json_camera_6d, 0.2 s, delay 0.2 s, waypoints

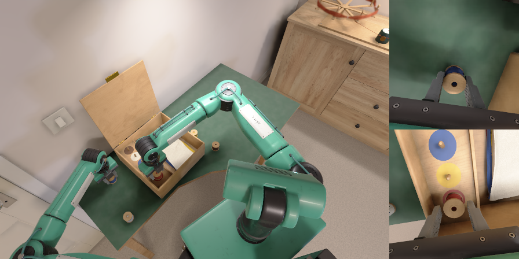R -167 190 982, 2 58 82, 66 -62 42, 47. L -396 232 1060, 2 57 82, 66 -62 42, 36. Base. Camera 1019, -2 -58 -82
{"right": {"position": [-0.167, 0.190, 0.982], "rotation": [-0.749, -0.530, 0.398, 0.662, -0.620, 0.420], "gripper": 0.047}, "left": {"position": [-0.396, 0.232, 1.060], "rotation": [-0.751, -0.531, 0.394, 0.660, -0.623, 0.419], "gripper": 0.036}, "base": [0.000, 0.000, 0.000]}

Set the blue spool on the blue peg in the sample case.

{"right": {"position": [-0.160, 0.159, 0.959], "rotation": [-0.754, -0.523, 0.398, 0.657, -0.621, 0.427], "gripper": 0.050}, "left": {"position": [-0.395, 0.232, 1.060], "rotation": [-0.752, -0.530, 0.391, 0.658, -0.623, 0.422], "gripper": 0.031}, "base": [0.000, 0.000, 0.001]}
